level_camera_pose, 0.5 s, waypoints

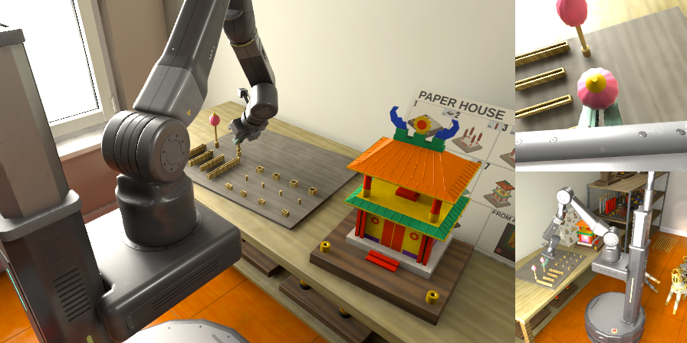R -76 582 1168, -38 77 52, 81 0 59, 6. Base. Camera 651, -1 52 86, 100 2 0
R481645542462577552581500559006 B500500500

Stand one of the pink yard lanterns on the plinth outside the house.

R484625528465577553583500556000
